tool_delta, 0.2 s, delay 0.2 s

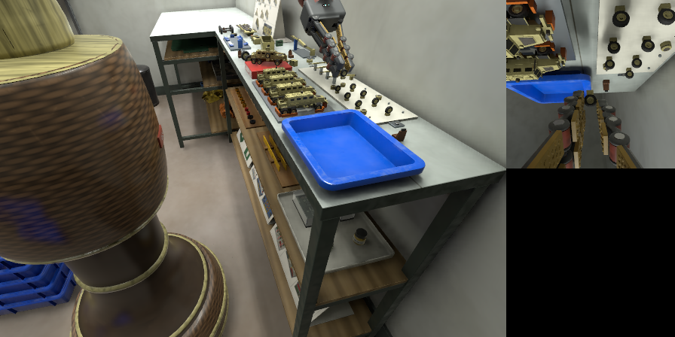R 195 172 584, 20 53 -83, 97 -1 23, 15. Base. Camera 1052, -2 62 78, 100 4 0

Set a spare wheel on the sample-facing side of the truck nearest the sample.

R538467432500500500492 B500500500
